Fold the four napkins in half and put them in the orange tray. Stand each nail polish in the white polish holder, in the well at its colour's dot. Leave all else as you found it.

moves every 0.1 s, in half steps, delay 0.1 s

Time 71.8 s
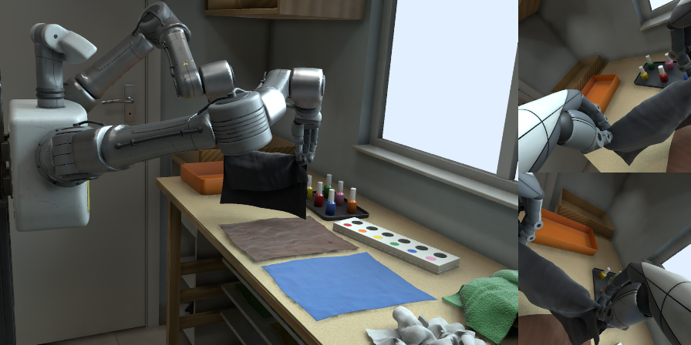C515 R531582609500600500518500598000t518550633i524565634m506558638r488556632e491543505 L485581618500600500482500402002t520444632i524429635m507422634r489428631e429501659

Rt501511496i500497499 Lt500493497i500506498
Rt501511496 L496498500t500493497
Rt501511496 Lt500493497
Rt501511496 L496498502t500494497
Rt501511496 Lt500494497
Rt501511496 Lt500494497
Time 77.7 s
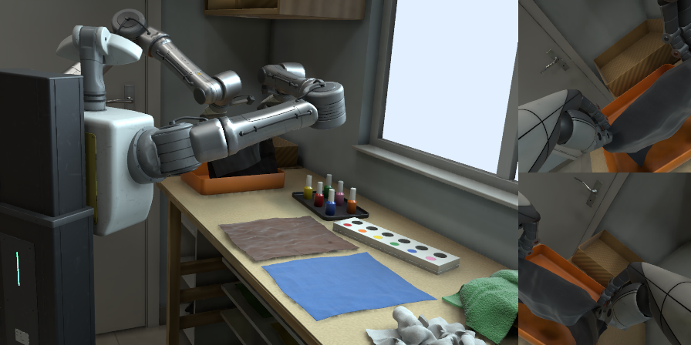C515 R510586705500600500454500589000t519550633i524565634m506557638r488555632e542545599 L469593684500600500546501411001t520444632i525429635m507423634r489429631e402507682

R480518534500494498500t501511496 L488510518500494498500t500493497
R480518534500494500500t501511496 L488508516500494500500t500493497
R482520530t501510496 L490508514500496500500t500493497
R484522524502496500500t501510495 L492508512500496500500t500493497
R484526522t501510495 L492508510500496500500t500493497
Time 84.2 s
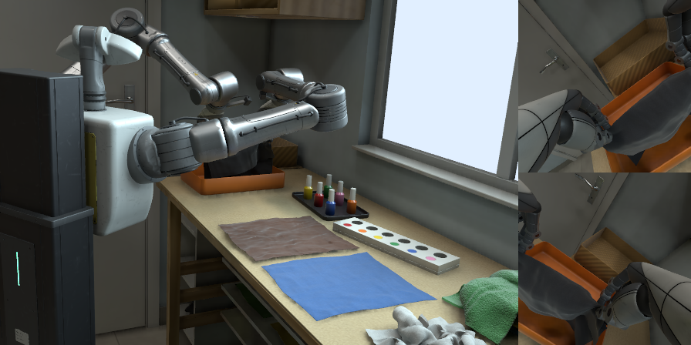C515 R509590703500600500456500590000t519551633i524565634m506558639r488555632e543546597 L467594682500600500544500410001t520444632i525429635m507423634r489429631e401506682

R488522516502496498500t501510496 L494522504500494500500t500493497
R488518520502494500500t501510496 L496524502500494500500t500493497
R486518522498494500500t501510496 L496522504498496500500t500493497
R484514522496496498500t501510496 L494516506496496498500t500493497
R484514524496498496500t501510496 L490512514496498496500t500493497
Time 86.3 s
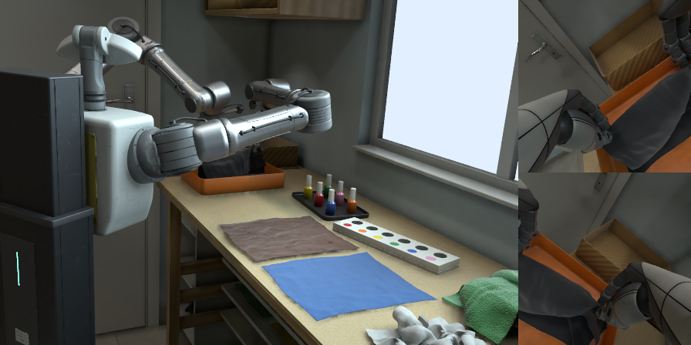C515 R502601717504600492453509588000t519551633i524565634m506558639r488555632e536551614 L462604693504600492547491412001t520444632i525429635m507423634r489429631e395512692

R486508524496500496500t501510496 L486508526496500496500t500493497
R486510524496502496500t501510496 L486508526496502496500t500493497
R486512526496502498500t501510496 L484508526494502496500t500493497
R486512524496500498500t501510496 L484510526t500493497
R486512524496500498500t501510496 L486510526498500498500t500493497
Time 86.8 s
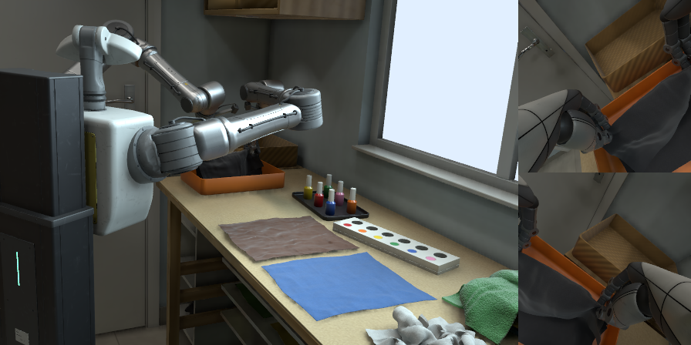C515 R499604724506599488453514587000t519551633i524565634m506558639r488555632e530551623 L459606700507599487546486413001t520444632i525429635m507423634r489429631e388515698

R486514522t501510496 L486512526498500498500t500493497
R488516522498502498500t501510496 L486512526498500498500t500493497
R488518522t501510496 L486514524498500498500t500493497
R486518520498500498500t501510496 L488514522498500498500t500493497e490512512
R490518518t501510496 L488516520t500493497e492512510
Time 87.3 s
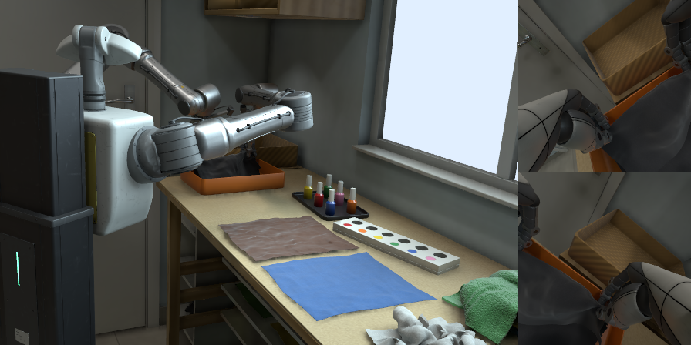C515 R497609730507599485454517587000t519551633i524565634m506558639r488555632e525554630 L456610707508599485546483413001t520444632i525429635m507423634r489429631e383518702

R492520516500500498500t501510496 L490518516t500493497
R492520512t501510496 L492518512500502500500t500493497
R492518508t501510496 L494516510t500493497
R494512504t501510496 L494514506t500493497
R496510504t501510496 L496516504t500493497i499507498
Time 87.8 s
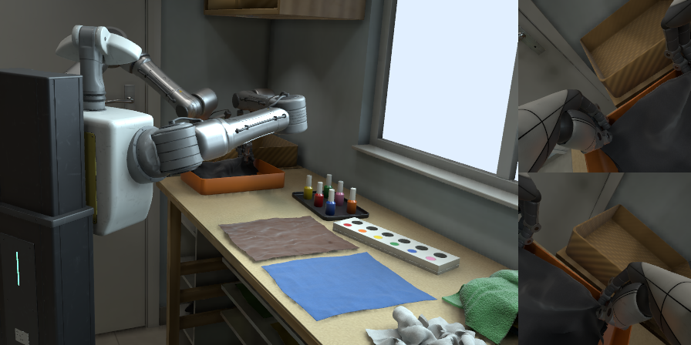C515 R495614733508599485454517587000t519551633i524565634m506558639r488555632e522557633 L454614710508599486545484412000t520444632i525429635m506428633r489429631e382520703

Rt501510496 Lt500492497
Rt501510496 Lt500492497
R500502500t501511496 L498514500496500498500t500492497
Rt501511496 Lt500492497m500494502r500501500
Rt501511495 Lt500493497
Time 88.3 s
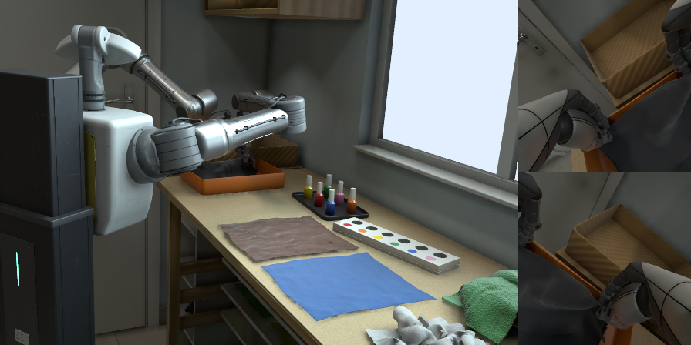C515 R495615733508599485454517587000t519551633i524565634m506557639r488555632e522557634 L454614711507599487546485412000t520443632i525429635m506430632r489429631e382520703

R500496498502500500500t501511495 L498508496498500500500t500493497m500494503
R500492496504500502500t501511495 L500502494500500500500t500493497
R502484492506500504500t501511496 L500492490504500502500t500493497
R502478488508500506500t501511496 L502484486506500502500t500493497
R502478488508500504500t501511496e516494480 L502480488506500502500t500493497
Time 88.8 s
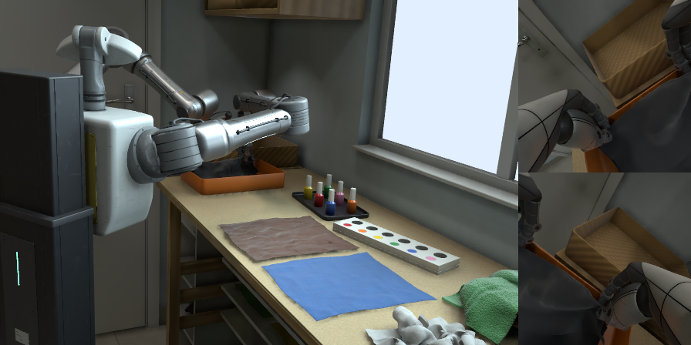C515 R495612732506599489454512588000t519550633i524565634m506557639r488555632e525557630 L454613710505599490546488412000t520443632i525429635m506425634r489430631e384519702

R502482490506500504500t501511496e510494486 L502480490506500502500t500493497
R500488494t501510496 Lt500493497
Rt501510495 Lt500493497
Rt501510495 Lt500493497
Rt501511496 L498498498t500493497
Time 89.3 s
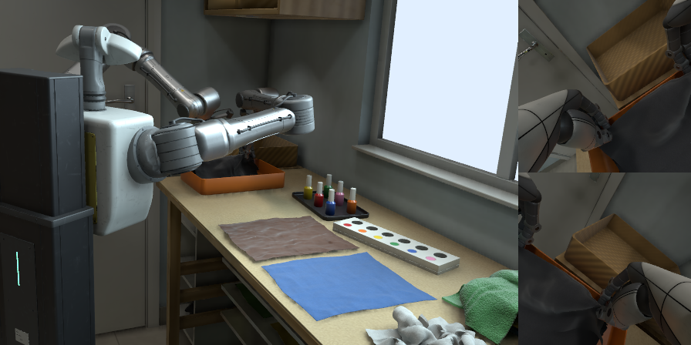C515 R496610731504600492454509588000t519550633i524565634m506557638r488555632e527555628 L455610709504600492546491412000t520443632i525429635m506424635r489430631e385517700

Rt501511496 Lt500493497
Rt501511496 Lt500493497
Rt501511496 Lt500493497
R500500498t501511496 L500498498t500493497
Rt501511496 Lt500493497
Rt501510496 Lt500493497
Rt501510495 Lt500493497
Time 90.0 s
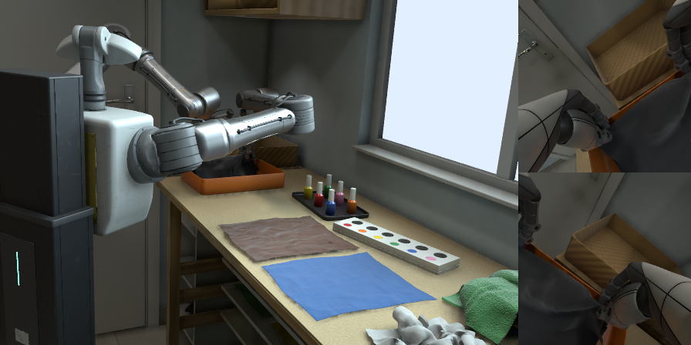C515 R496610731504600492454509588000t519551633i524565634m506557639r488555632e527555628 L455610709505600492546491412000t520443632i525429635m506424635r489430631e386517700

Rt501510495 Lt500493497
Rt500508496i500498499m500491495r500501500 Lt500495498
Rt499497500i500502500m500501497r500508500 Lt498508501i500503499m500501500r500498500
Rt497483501i500507501m500514499r500512500 Lt496524503i500499500m500501501r500496500
Rt496476501i500509501m500516498r500515500 Lt495529502i500496500r500495500
Rt496477501m500515498r500510499 Lt496524501r500497500
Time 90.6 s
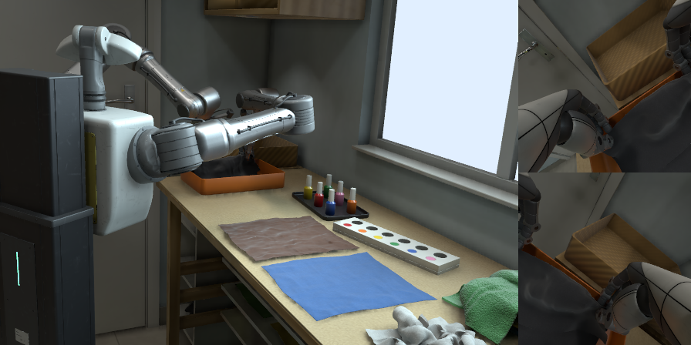C515 R496610731504600492454509588008t517542633i524569635m506564637r488564632e527555628 L455610709505600492546491412013t517456634i524430635m506425635r489427631e386517700

Rt498489501m500507499r500509500 Lt498512500
hold
hold
Rt500501500
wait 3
R498490498 L498490498
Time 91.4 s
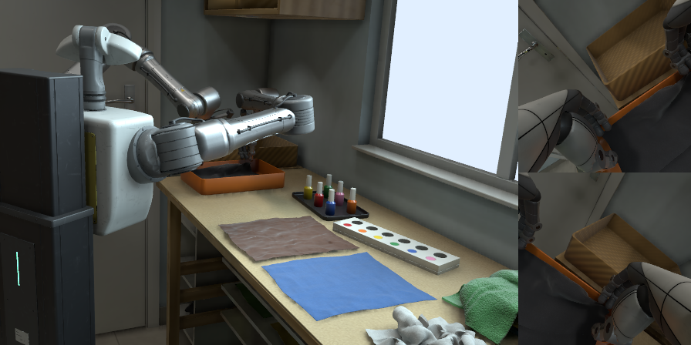C515 R496610731504600492454509588032t515527635i525574635m506575636r488575632e527555628 L455610709505600492546491412032t515474635i525425635m506425635r489425631e386517700

R498480498 L498480498
R498466498 L498466498
R498458498 L498460498
R498456498 L498460500
R498462498 L498462500
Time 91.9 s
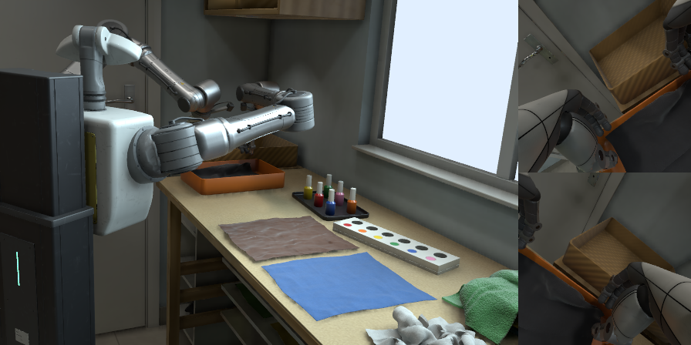C515 R496604731504600492454509588032t515527635i525574635m506575636r488575632e527553628 L455604708505600492546491412032t515474635i525425635m506425635r489425631e384515699

R498470498 L498470498
R498478498 L498478498
R498486498 L500488498
hold
hold
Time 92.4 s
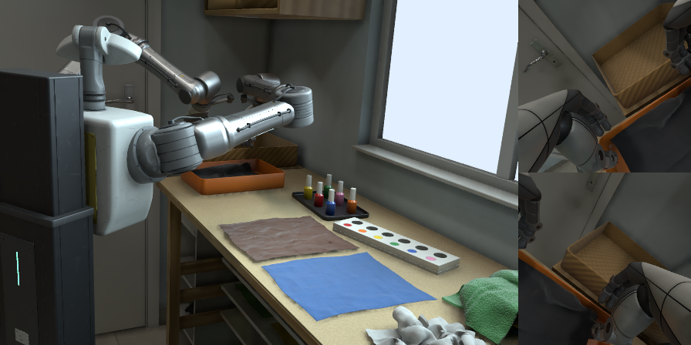C515 R496598731504600492454509588032t515527635i525574635m506575636r488575632e526550628 L455598708505600492546491412032t515474635i525425635m506425635r489425631e382512698

hold
Lt501497500i501495501m500499500
Lt504479498i502474500m500487503r500494501
Lt509452489i503445489m500455502r499478503
Lt513434474i503435476m499426486r496447495
Lt512444470i502452475m498429475r494436482
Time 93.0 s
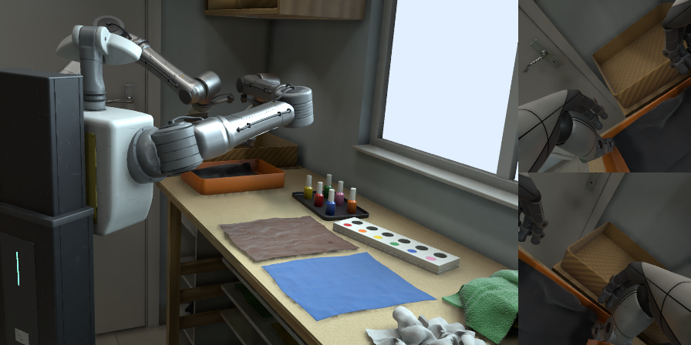C515 R496598731504600492454509588032t515527635i525574635m506575636r488575632e526550628 L455598708505600492546491412038t522431627i528374627m506381638r488400634e382512698

Lt508465476i501477484m499455474r494449477
Lt503486488i500490491r496474482
Lt501496496i499499500m500496496
Lt499506501i493523518m499523516r500507505
Lt497522499i489559530m499574521r502549520
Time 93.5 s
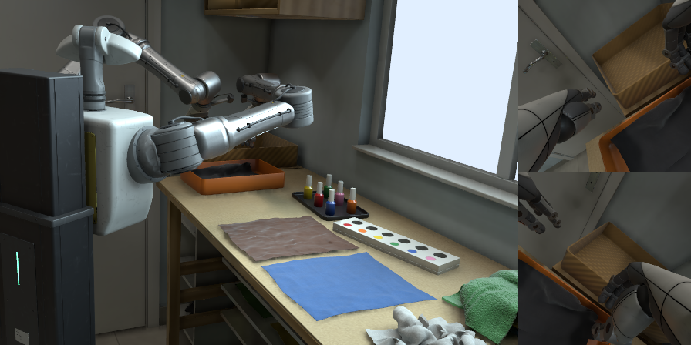C515 R496598731504600492454509588032t515527635i525574635m506575636r488575632e526550628 L455598708505600492546491412034t530398603i527354614m505341617r482351612e382512698

Lt494542490i492585523m501607487r506594499
Lt494546485i497575507m502588455r507593459
Lt496533482i500543499m503543452r505557446
hold
Lt500503495
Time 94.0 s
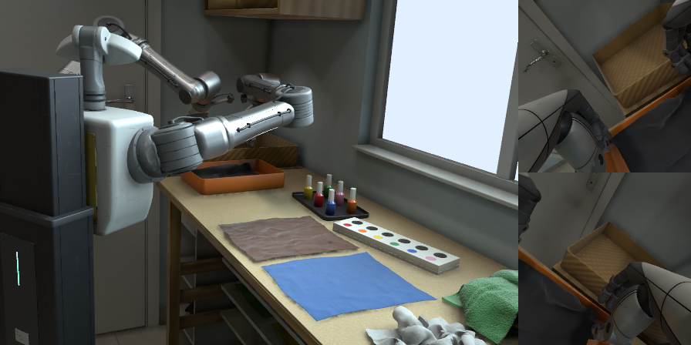C515 R496598731504600492454509588032t515527635i525574635m506575636r488575632e526550628 L455598708505600492546491412000t523449590i518442636m506453587r489457581e382512698

Lt500502498i501504499m500500494r500500494
Rt500503500i501505501m500501500 Li501504499r500499495
Rt503520498i502524500m500513503r500506501
Rt509548489i503555490m500545502r499529502
Rt513567473i503563478m499574486r496550496
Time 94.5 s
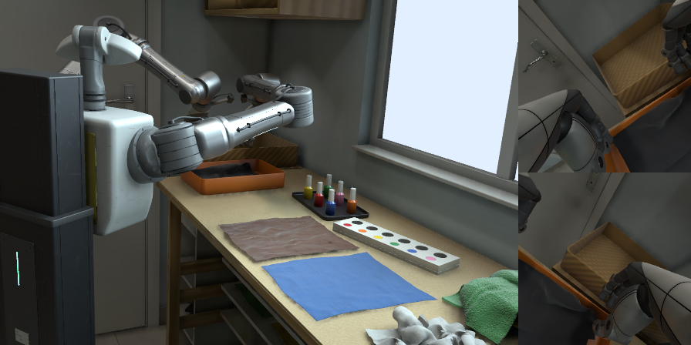C515 R496598731504600492454509588032t516537634i526589636m507582638r488578632e526550628 L455598708505600492546491412000t523452587i519448635m506453580r489456572e382512698

Rt512557470i502550475m498571475r494563482
Rt508535476i501529478m498545474r494552474
Rt503513488r496530479
Rt501503497i499501499m500503496
Rt499494501i493476520m499476516r499497503
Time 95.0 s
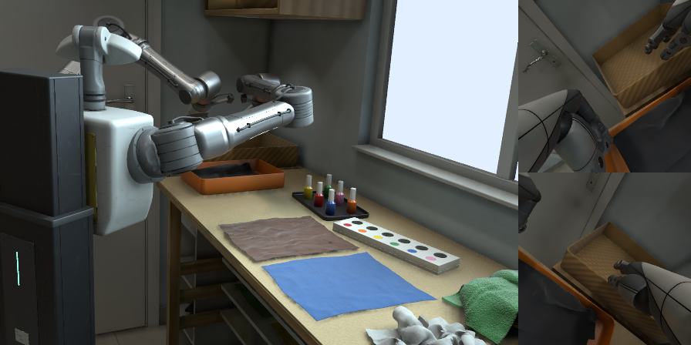C515 R496598731504600492454509588039t530603603i529653607m505663613r481654608e526550628 L455598708505600492546491412000t523452587i519448635m506453580r489456572e382512698

Rt496478499i489441532m499425521r502447522
Rt494458490i492413524m501394486r506401501
Rt494454485i496425509m503413455r508401460
Ri501452497m503458452r506443442
Ri501479496
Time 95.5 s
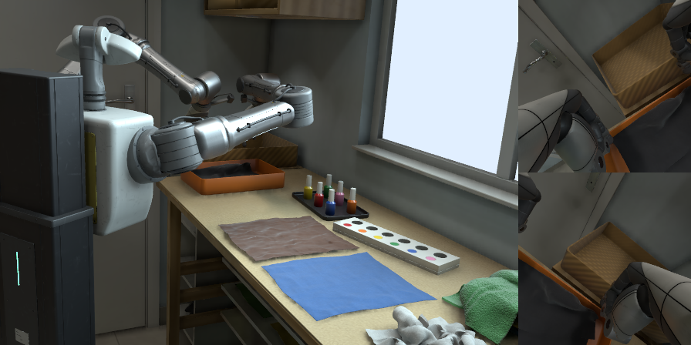C515 R496598731504600492454509588000t523555592i518560637m506548591r489544585e526550628 L455598708505600492546491412000t523452587i519448635m506453580r489456572e382512698

Rt500495495i501492498
Rt500496497i500496499m500500495r500500496
R498500498502500500500i501496499 L498502498502500502500e510500496
R500506498504500502500i500499500 L500506494
R502514496508500504500t500499500 L504514490506502502500
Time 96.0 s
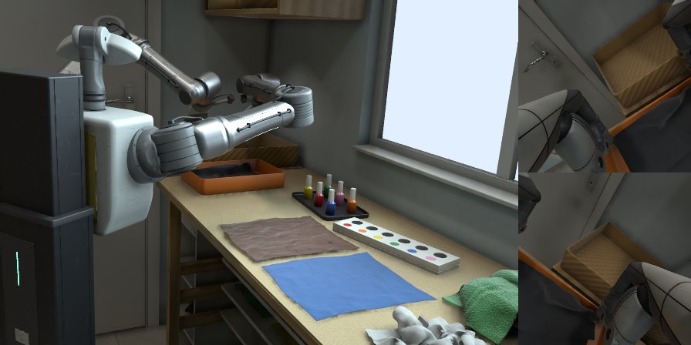C515 R496599731504600493454508588000t523548587i519551634m507547581r489543571e527551627 L455599708504600493546492412000t523452587i519448635m506453580r489456572e383511697

R502520494510500504500 L508520486508502504500
R502526494512500506500e520520480 L510528484512502506500
R502528492514500508500 L512532482512502506500
R502532492516500508500i500501500 L510534480514504506500
R502534492516500508500 L510534480514504506500
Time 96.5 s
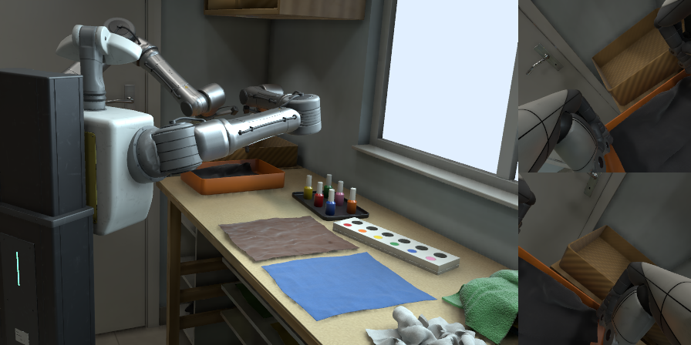C515 R497606730498600504454495589000t522548587i519551634m507547581r489543571e533556621 L458606705499600503544503410000t523452587i519448635m506453580r489456572e393514694

R502534494516500508500 L512534480514502506500
R502532494516500508500i500502501 L512534482514502506500
R502532494516498508500 L510536480514502506500
R500532492514498508500 L510534480512502506500
R502530494514500508500 L508532482512502506500
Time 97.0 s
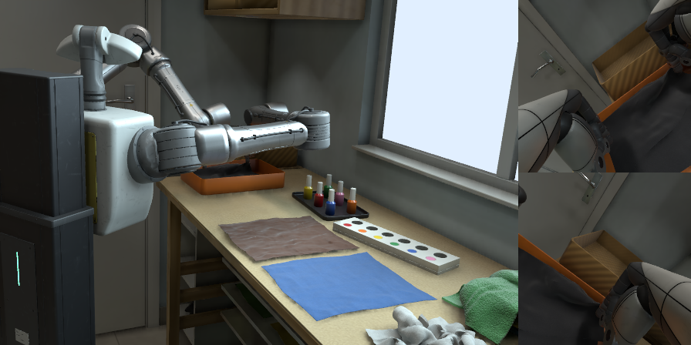C515 R497614730492598516454482587000t522547587i519551634m507547581r489543571e537563616 L460615701494599514542515411000t523452587i519448635m506453580r489456572e403517691

R500526496512500508500 L508528486510502504500
R500520496510500506500 L506522488508502504500
R498514496508500504500 L504514490506502502500
R498510496 L500508494504502502500
hold
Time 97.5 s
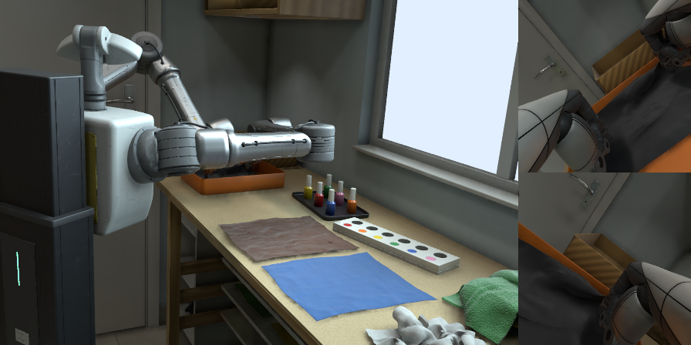C515 R498619729487596525455471585000t522547587i519551634m507547581r489543571e540571611 L462621698490597522540524411000t523452587i519448635m506453580r489456572e412522687

hold
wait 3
R496498500
hold
hold
L498500500
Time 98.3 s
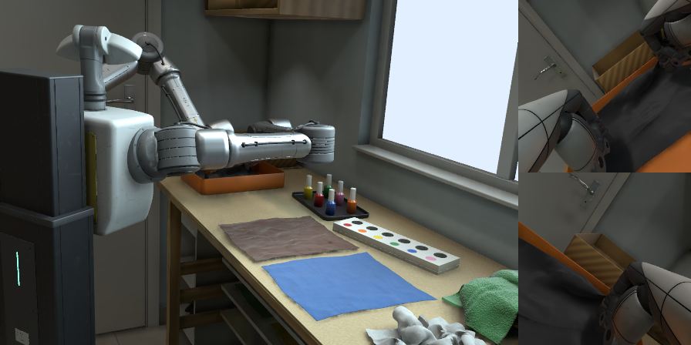C515 R497620729487596525455471585000t522547587i519551634m507547581r489543571e540572611 L462621698490597522539524411000t523452587i519448635m506453580r489456572e413523687

hold
R498498500
R498502500 L496500500
R496506500 L496504500
R496512498 L498508500
R498516498 L498510498
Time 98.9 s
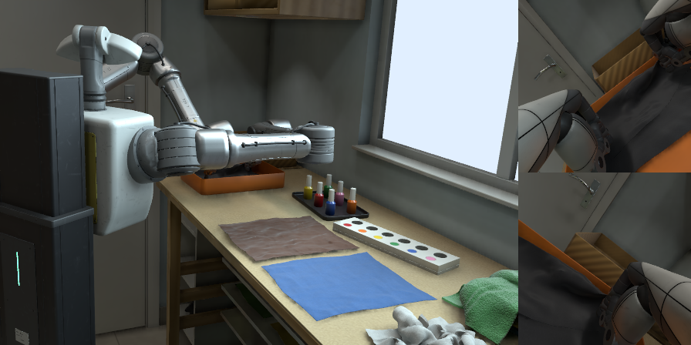C515 R497621729487596525455471585000t522547587i519551634m507547581r489543571e540572612 L462622698490597522539524411000t523452587i519448635m506453580r489456572e413524687

R498516498e498506504 L498508498e508506496
R498510500 L498506498
hold
R496500498
hold
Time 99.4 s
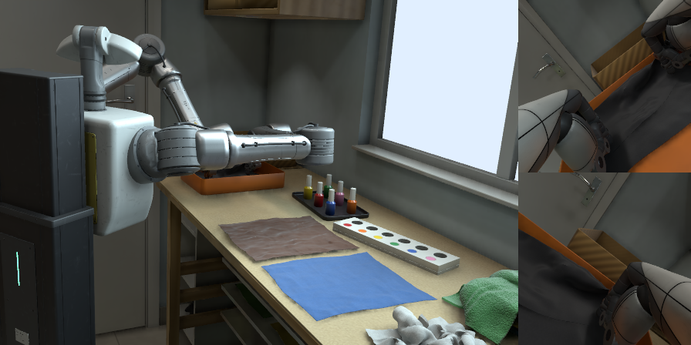C515 R498624729487596525455471585000t522547587i519551634m507547581r489543571e540573612 L462624698490597522539524411000t523452587i519448635m506453580r489456572e414524686

hold
hold
hold
L498500500
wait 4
L496500498
hold
hold
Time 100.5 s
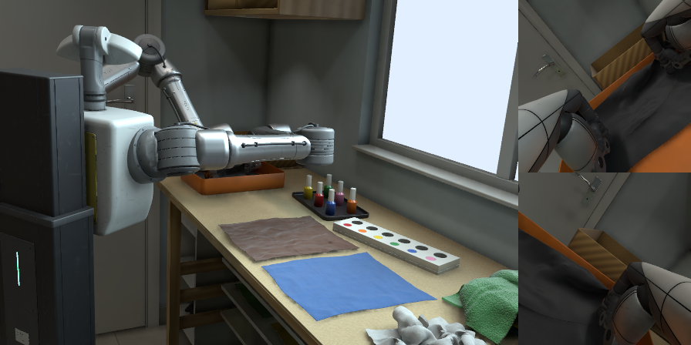C515 R498624729487596525455471585000t522547587i519551634m507547581r489543571e540573612 L462624698490597522539524411000t523452587i519448635m506453580r489456572e414524687

L498500500
hold
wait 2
R498498496 L498500498
R502498490 L498500494
R506498484 L498500492
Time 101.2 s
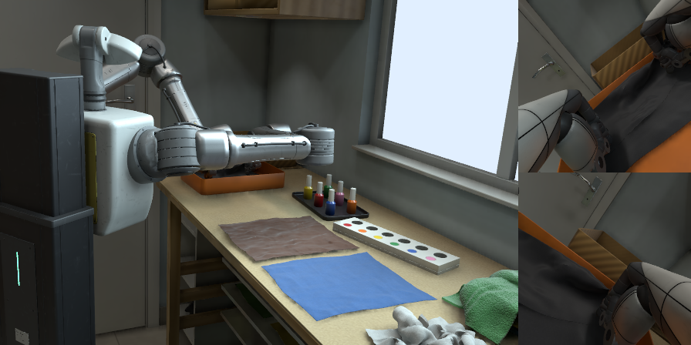C515 R498624729487596525455471585000t522547587i519551634m507547581r489543571e540573611 L462625698490597522539524411000t523452587i519448635m506453580r489456572e414525686

R506498482 L498500492
R504498482 L498500492
R504498482 L498500492
R506498482 L498500492
R504498482 L498502492
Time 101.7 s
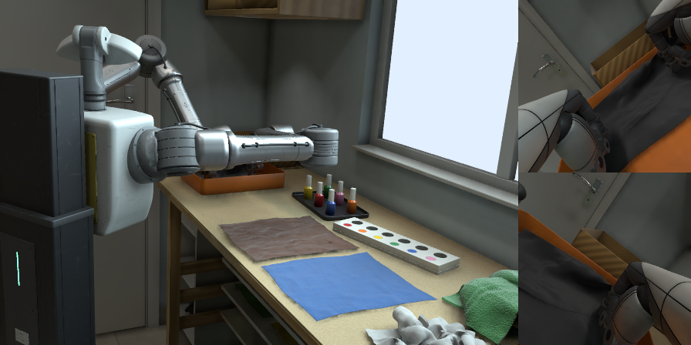C515 R500624724487596525455471585000t522547587i519551634m507547581r489543571e543573606 L463625696490597522539524411000t523452587i519448635m506453580r489456572e415525686

R504498484 L498500492
R506498484 L498500492
R506500482 L498500492i499501499
R504498482 L498500492
R504498486 L498500494i500501499
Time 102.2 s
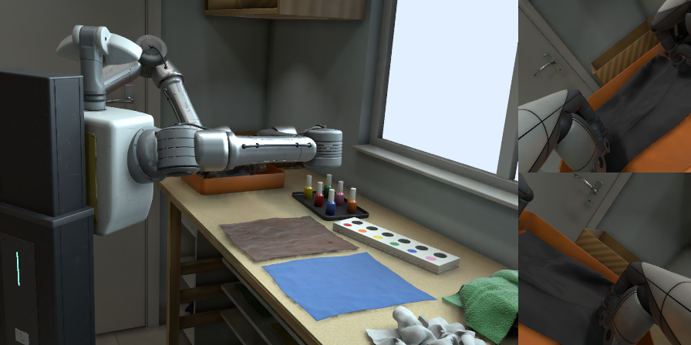C515 R502624720487596525455471585000t522547587i519551634m507547581r489543571e544573603 L463625694490597522539524411000t523452587i519448634m506453580r489456572e416525685

L498500496i500503499
Li500504499
Li500504499
Li500502500
R496494500 Li500499500
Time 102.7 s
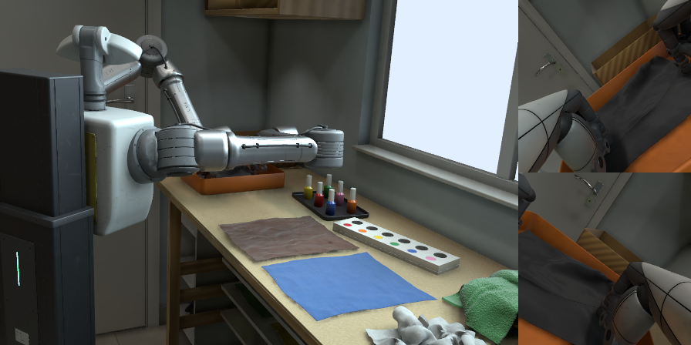C515 R503624719487596525455471585000t522547587i519551634m507547581r489543571e545573602 L463625694490597522539524411000t523452587i519451634m506453580r489456572e416525685

R496486500 Li499499500
R496478504498500498500
R496470506496500498500
R496464510496500498500
R498458514496500496500 Li499498501
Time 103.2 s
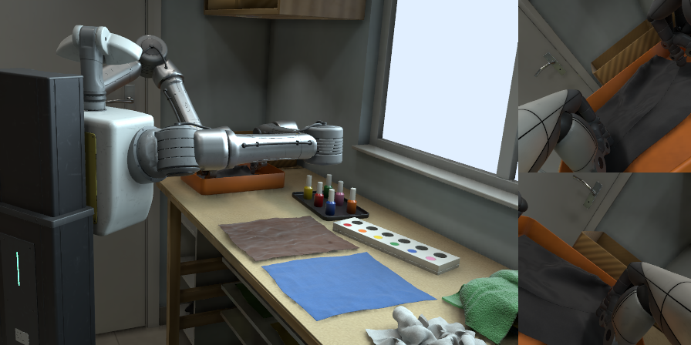C515 R502619721487596523455473585000t522547587i519551634m507547581r489543571e544569603 L463625694490597522539524411000t522453587i519451633m506453580r489456572e416525685

R498458518494500496500
R494458522492500496500 Li499497501
R494464524492500496500 Li499497501
R496468522494500496500 Li499497501
R498476518494500496500 Li499497501
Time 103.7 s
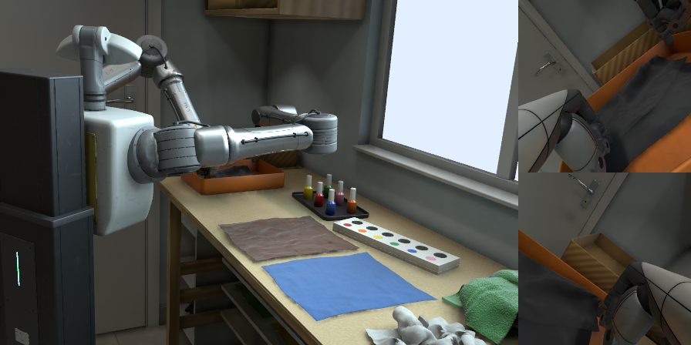C515 R502610726490598518454480586000t522547587i519551634m507547581r489543571e540564610 L463625694490597522539524411000t522452587i519449634m506453580r489456572e416525685

R498482514
R498488508498500498500
hold
R496496500
hold
